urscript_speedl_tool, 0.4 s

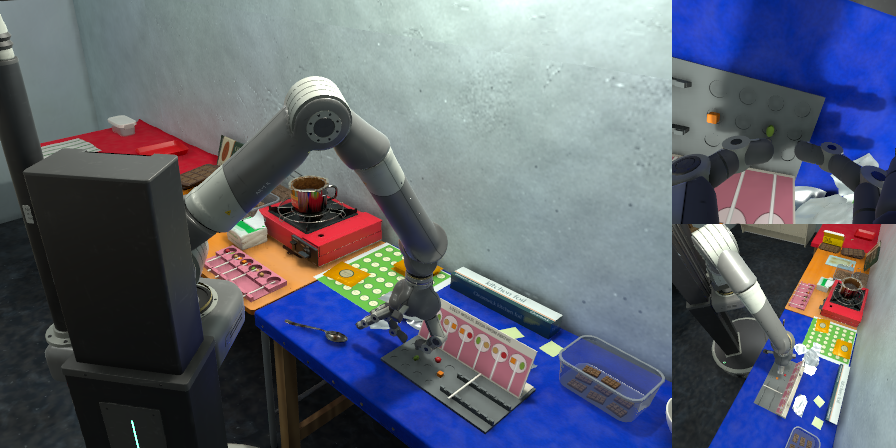R 169 873 1068, -4 100 3, -80 -4 60, 21, tips 0 -23 157, 30 125 157, 0 21 160, -30 124 157. Base. Camera 917, 0 46 89, 100 1 0

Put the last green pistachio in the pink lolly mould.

speedl(in_tool([0.003, -0.035, 0.017, 0.00, 0.00, 0.00]), a=5)
rq_move(219)
set_thumb([0.000, 0.000, 0.000])
set_index([0.000, 0.000, 0.000])
set_middle([0.000, 0.000, 0.000])
set_ring([0.000, 0.000, 0.000])
set_base([0.000, 0.000, 0.000])
